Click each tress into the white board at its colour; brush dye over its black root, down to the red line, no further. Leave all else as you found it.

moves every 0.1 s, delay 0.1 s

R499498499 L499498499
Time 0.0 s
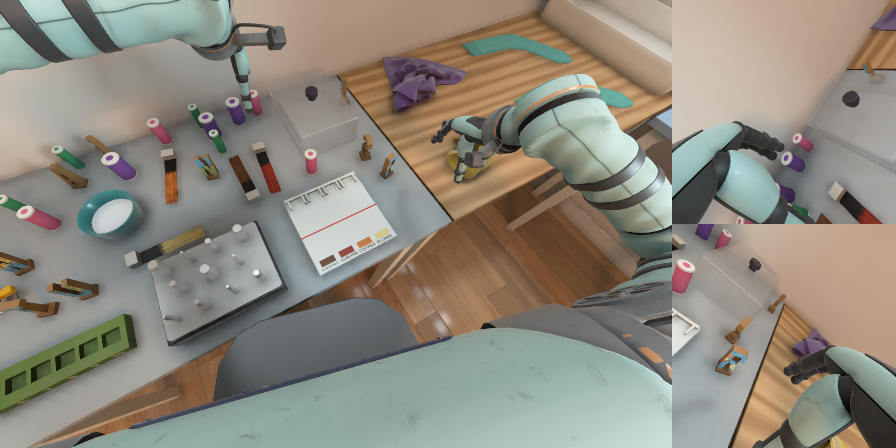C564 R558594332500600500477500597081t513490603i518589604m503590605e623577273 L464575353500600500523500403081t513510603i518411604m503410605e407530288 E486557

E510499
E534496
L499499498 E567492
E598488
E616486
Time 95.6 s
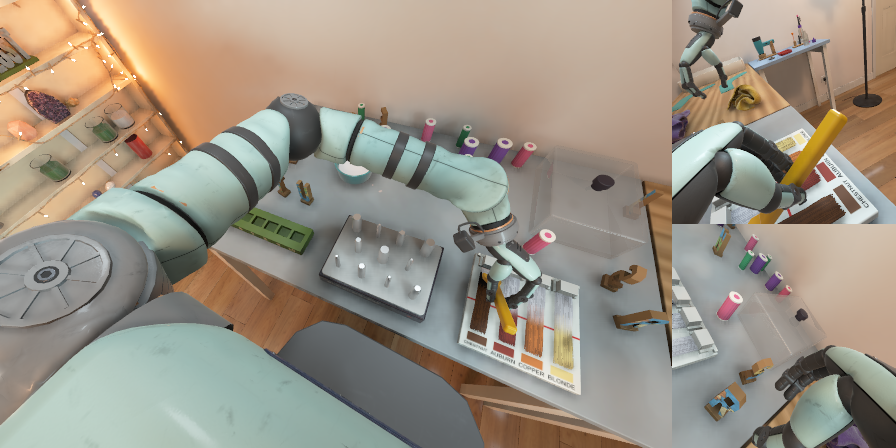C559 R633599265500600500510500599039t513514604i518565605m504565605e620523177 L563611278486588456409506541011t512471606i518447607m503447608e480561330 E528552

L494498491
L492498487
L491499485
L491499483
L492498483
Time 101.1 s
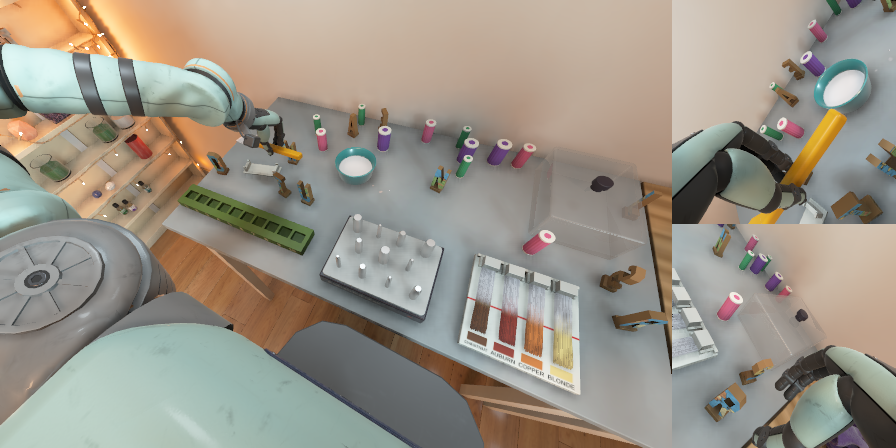C558 R634600266500600500510500599039t513514604i518565605m504565605e621524178 L457598364489599503448497414011t512471606i518447607m503447608e392524306 E528552

L461509532507485504500
L467521527506487503500
L475533521505490502500e510508516
L485540512503494502500
L495539504
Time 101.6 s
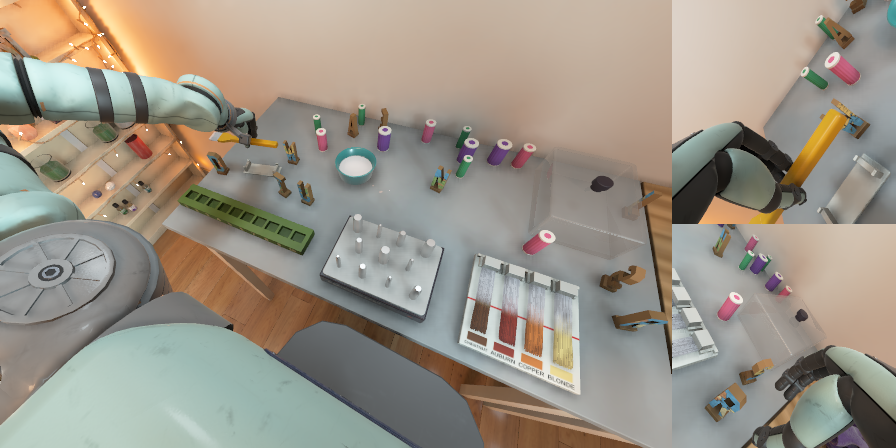C558 R634600266500600500510500599039t513514604i518565605m504565605e621524178 L438608380482598510472505404011t512471606i518447607m503447608e394527308 E528552

L500532499
L500521498
L500510498
hold
hold
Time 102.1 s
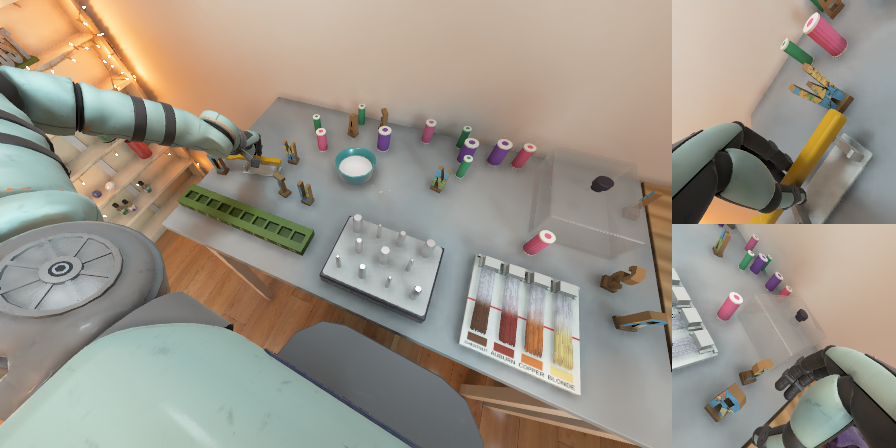C559 R634600265500600500510500599039t513514604i518565605m504565605e621524177 L437622381481598511473505404011t512471606i518447607m503447608e397533314 E528552

hold
hold
hold
L501499499
hold
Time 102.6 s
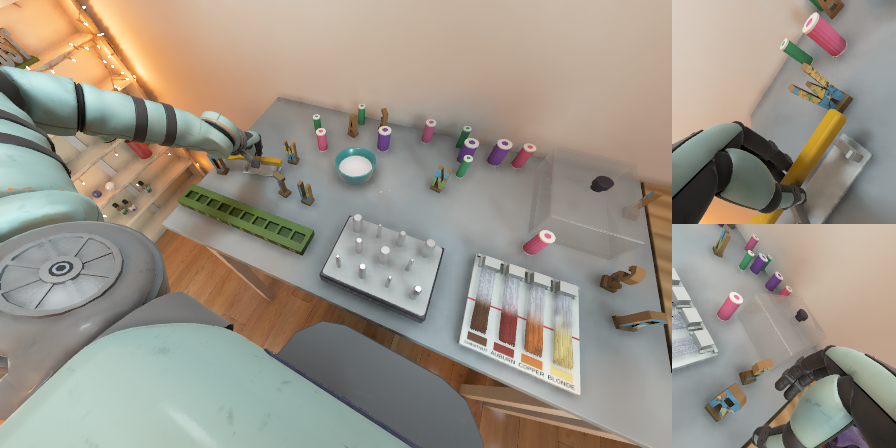C559 R634600265500600500510500599039t513514604i518565605m504565605e621524177 L437623381481597511473505404011t512471606i518447607m503447608e397533315 E528552

hold
hold
L498501500501499500500
L498504500501499499500
L498505500501499499500
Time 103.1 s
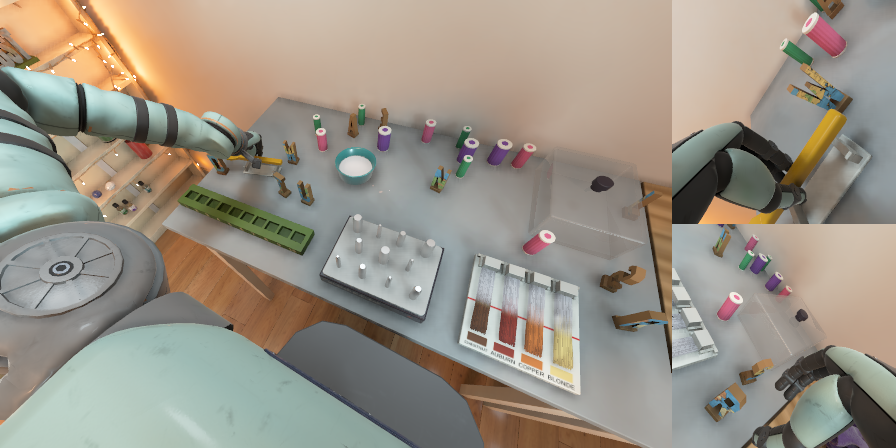C559 R634600265500600500510500599039t513514604i518565605m504565605e621524177 L437623381480597511474506404011t512471606i518447607m503447608e398533315 E528552

L498505499
L499506499
L499506499
L499504499
L500503500
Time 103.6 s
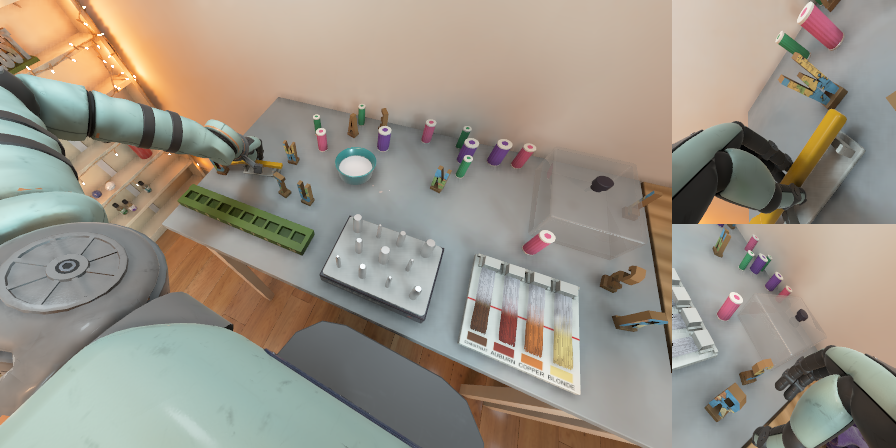C559 R634600265500600500510500599039t513514604i518565605m504565605e621524177 L436627381481598512475507403011t512471606i518447607m503447608e398535316 E528552

hold
hold
hold
Lt498508499i500494500m500494500
Lt498506499i499495500m500495499
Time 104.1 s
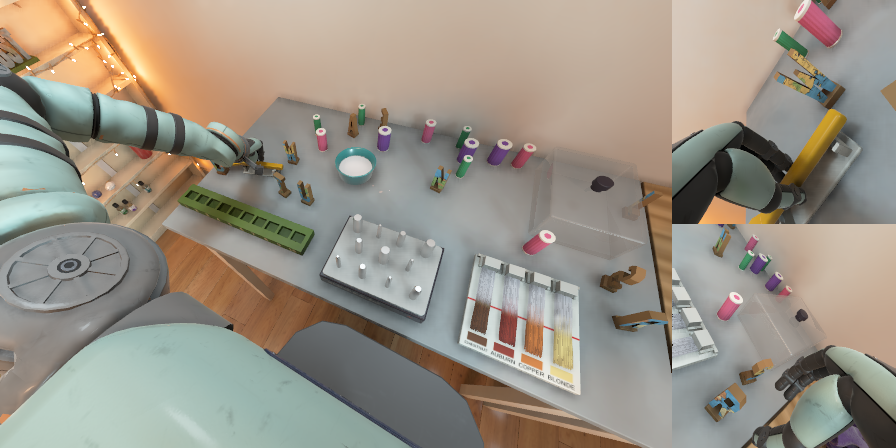C559 R634600265500600500510500599039t513514604i518565605m504565605e621524177 L436628381481597512475507403011t512471606i518447607m503447608e399536316 E528552

Lt500506499i499495500m501495499
Lt499509500i500495500m501495499
Lt498510500i500495500m500495499
Lt497507499i500495499m500495498
Lt498503499i500495499m500497499
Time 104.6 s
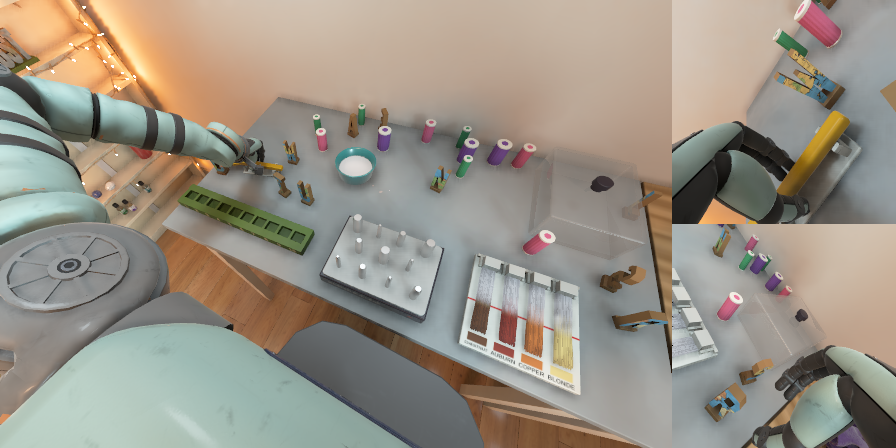C559 R634600265500600500510500599039t513514604i518565605m504565605e621524177 L436628381481597512475507403029t510481605i518440607m504440607e399536316 E528552

hold
Li500499499m500499500
Li500501499
hold
hold
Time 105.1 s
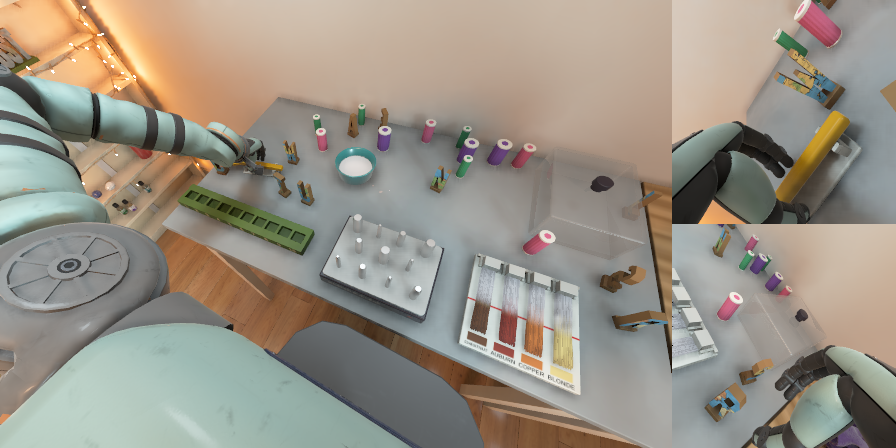C559 R634600265500600500510500599039t513514604i518565605m504565605e621524177 L436628381481597512475507403035t508484604i518436606m503437606e399536316 E528552

L499491499t504503501i500498500m500498500
L499481499t504508501i500492500m500492500
L499468499t504514501i500487500m500487500
L500459498t502517500i500483500m500483500
L499453497t501518499i500485500m500482500
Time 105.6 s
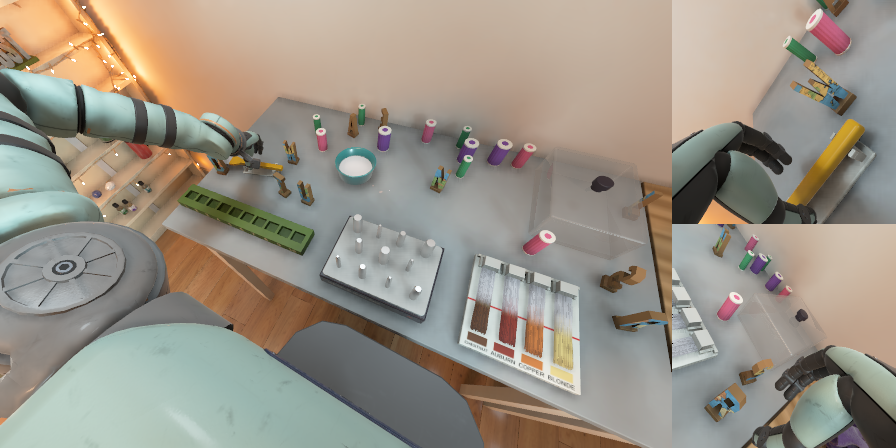C559 R634600265500600500510500599039t513514604i518565605m504565605e621524177 L436621381481597512475507403049t512491605i518430606m503430606e397532313 E528552

L496453493t500514498i500489499m500486499
L491463483i500493498
L487476475
L487488476
L490496482
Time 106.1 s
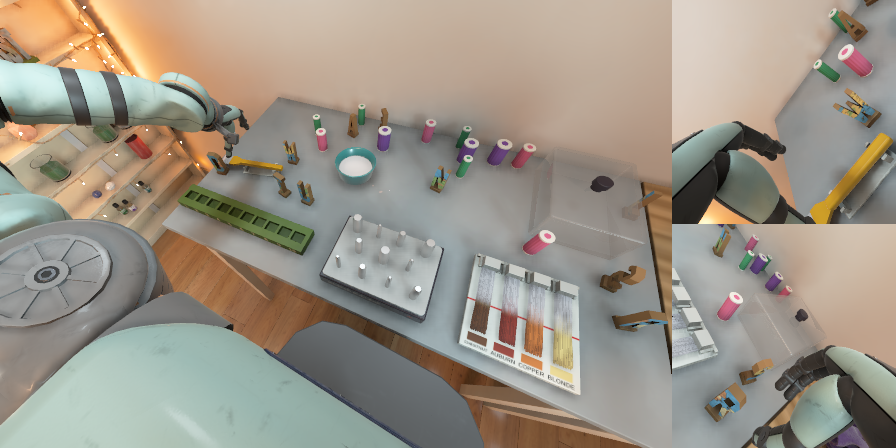C559 R634600265500600500510500599039t513514604i518565605m504565605e621524177 L433600375481597512475507404081t513510603i518414605m503411605e388524300 E528552

L495499491
hold
hold
hold
L499499499
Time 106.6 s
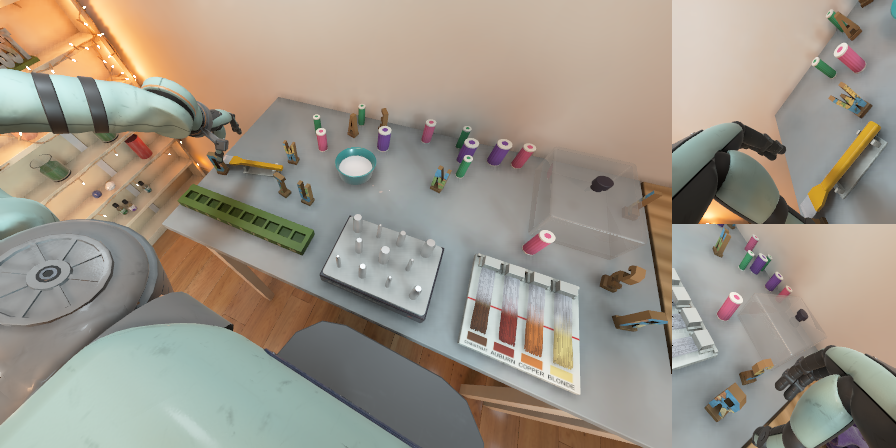C559 R634600266500600500510500599039t513514604i518565605m504565605e621524178 L431600370481597512475507403081t512510603i518414605m503411605e387523296 E528552

hold
hold
hold
hold
hold
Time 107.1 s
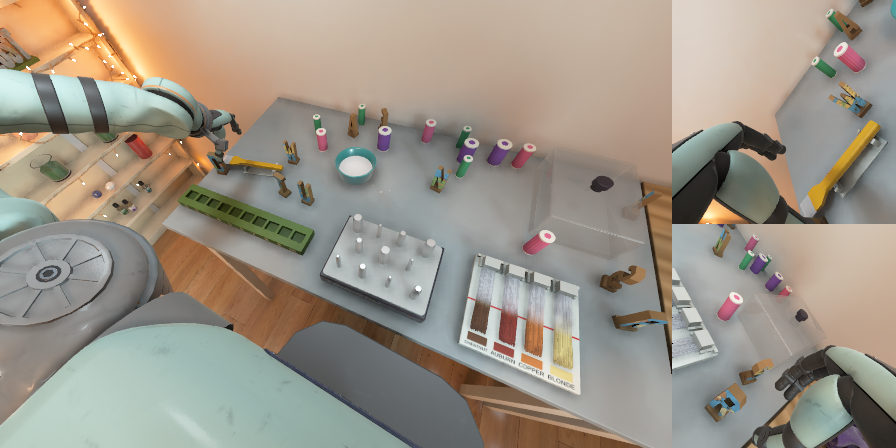C558 R634600266500600500510500599039t513514604i518565605m504565605e621524178 L431600370481597512475507403081t512510603i518414605m503411605e387523296 E528552

hold
hold
hold
hold
hold
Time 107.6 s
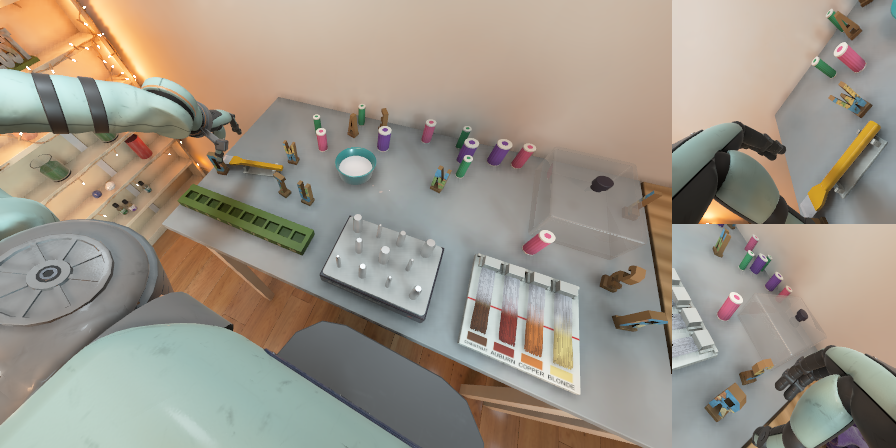C558 R634600266500600500510500599039t513514604i518565605m504565605e621524178 L431600370481597512475507403081t512510603i518414605m503411605e387523296 E528552

hold
hold
hold
hold
hold
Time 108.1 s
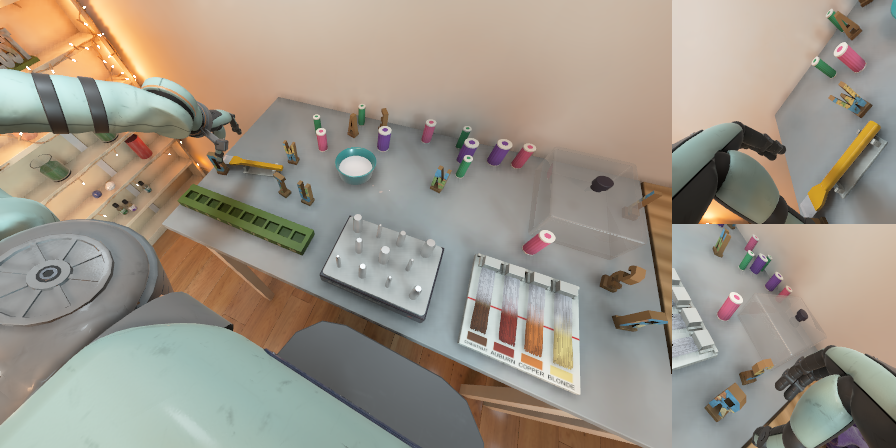C558 R634600266500600500510500599039t513514604i518565605m504565605e621524178 L431600370481597512475507403081t512510603i518414605m503411605e387523296 E528552

done
